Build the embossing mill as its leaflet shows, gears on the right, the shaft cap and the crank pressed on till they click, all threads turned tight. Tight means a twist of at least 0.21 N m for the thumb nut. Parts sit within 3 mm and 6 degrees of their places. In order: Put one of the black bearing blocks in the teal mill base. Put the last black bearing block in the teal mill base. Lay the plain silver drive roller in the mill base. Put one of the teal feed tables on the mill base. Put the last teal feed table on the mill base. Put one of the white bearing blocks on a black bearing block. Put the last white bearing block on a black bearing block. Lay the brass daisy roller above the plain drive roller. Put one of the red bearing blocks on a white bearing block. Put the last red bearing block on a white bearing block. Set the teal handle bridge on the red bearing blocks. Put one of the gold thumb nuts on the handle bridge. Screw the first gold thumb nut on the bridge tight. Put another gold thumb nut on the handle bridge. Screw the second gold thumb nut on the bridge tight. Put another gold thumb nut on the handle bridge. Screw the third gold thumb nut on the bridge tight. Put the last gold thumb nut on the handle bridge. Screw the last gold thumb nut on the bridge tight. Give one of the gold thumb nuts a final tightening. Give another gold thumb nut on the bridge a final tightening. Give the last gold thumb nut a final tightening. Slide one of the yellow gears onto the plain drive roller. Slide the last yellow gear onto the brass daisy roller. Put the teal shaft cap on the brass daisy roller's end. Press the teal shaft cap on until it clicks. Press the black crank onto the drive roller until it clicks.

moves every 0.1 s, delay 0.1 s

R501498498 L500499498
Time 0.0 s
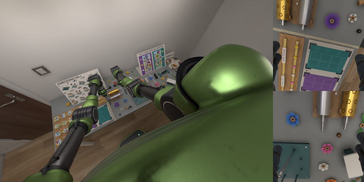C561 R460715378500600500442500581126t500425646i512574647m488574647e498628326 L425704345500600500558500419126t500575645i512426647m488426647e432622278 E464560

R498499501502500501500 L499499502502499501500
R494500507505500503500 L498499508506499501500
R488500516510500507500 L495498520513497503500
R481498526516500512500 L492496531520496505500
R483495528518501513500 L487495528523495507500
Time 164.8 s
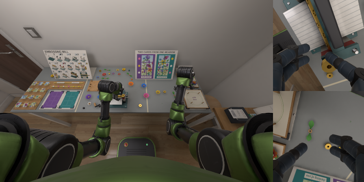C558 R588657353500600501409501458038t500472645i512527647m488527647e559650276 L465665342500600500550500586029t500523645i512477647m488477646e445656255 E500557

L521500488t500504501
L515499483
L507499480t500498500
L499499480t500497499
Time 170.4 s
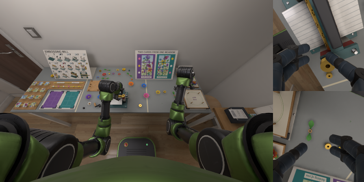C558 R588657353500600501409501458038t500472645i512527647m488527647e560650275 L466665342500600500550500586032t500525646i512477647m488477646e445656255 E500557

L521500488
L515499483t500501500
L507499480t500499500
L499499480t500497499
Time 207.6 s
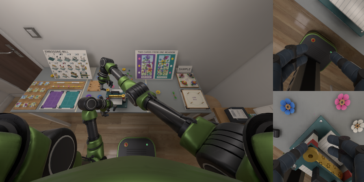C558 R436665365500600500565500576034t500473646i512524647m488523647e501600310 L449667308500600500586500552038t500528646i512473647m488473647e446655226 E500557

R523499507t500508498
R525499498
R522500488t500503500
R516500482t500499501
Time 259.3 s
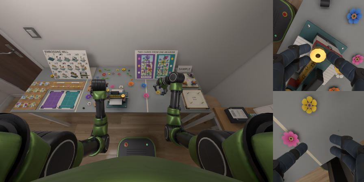C558 R547667354500600500583500445039t500472646i512527647m488528647e555653269 L435664344500600500443500582030t500524646i512477647m488478646e443655257 E500557

L505499496500461501500m500499500
L505499496500474501500
L504499497
hold
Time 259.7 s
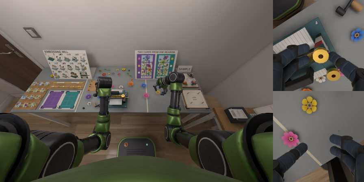C558 R547667353500600500583500445039t500472646i512527647m488528647e555653268 L436664343500600500414500551033t500527646i512476647m488477646e444655260 E500557

hold
Lt500497499
Lt500496499
L503499501
L509500504t500495499
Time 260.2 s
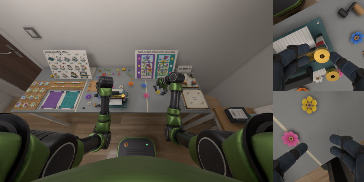C558 R547667353500600500583500445039t500472646i512527647m488528647e555653268 L436664343500600500413500550034t500527646i512476647m488477646e445655261 E500557

L515500506
L520500504
L522499498t500493498
L521499490t500492498
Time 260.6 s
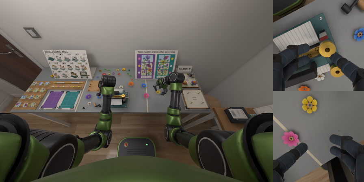C558 R547667353500600500583500445039t500472646i512527647m488528647e556653268 L442665344500600500413499550035t500528646i512476647m488477646e446654263 E500557

L516499482t500492498
L508500477t500493498
L498500476t500496499
L489500479t500500501
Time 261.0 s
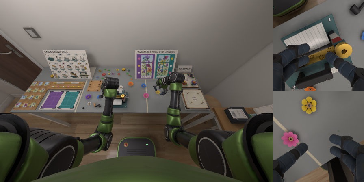C558 R547667353500600500583500445039t500472646i512527647m488528647e555653268 L445665339500600500414499550027t500520644i512476647m488477646e446655258 E500557

L483500486t500504501
L480500494t500505501
L480500502
L482500509t500506502
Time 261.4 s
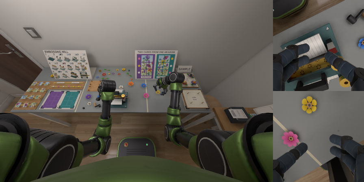C558 R547667354500600500583500445039t500472646i512527647m488528647e555653269 L439665336500600500414500550026t500519644i512476647m488477646e444656255 E500557

L487500516t500508502
L494500521t500510503
L502500523t500510502
L510500522t500506501
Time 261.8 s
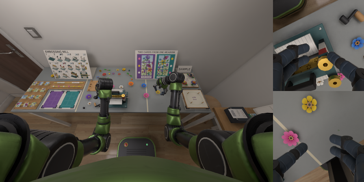C557 R548667354500600500583500445039t500472646i512527647m488528647e556653269 L437665341500600500413500550035t500529646i512476647m488477646e445655260 E500557

L516499515t500501500
L520499506t500498500
L520498497t500496499
L518499490t500494499
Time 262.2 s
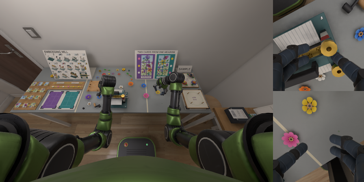C558 R547667353500600500583500445039t500472646i512527647m488528647e555653268 L442665344499600500414499550038t500531647i512476647m488477646e446654262 E500557

L514500483t500493499
L508500478t500492499
L499500475t500492498
L489500476
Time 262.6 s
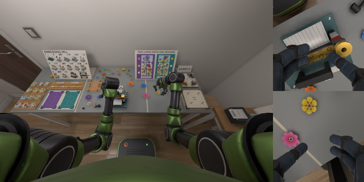C558 R547667353500600500583500445039t500472646i512527647m488528647e555653268 L445664338499600500414499551028t500522645i512476647m488477646e445655258 E500557

L481500484
L478500493t500502501
L479500503t500503501
R500500500 L482500510t500504501
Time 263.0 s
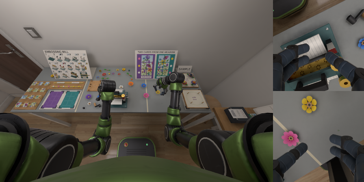C558 R547667354500600500583500445039t500472646i512527647m488528647e555653269 L439665336500600500414500550025t500519644i512476647m488477646e444656255 E500557

L488500516500500500500t500507502
L495500520t500509502
L503500522t500509502
L511500522t500505501
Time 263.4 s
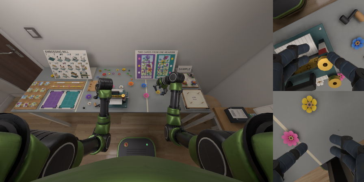C557 R548667354500600500583500445039t500472646i512527647m488528647e556653269 L437665341500600500413500550035t500528646i512476647m488477646e445655260 E500557

L517500515
L520499507t500498500
L520498497t500497500
L518499489t500496499
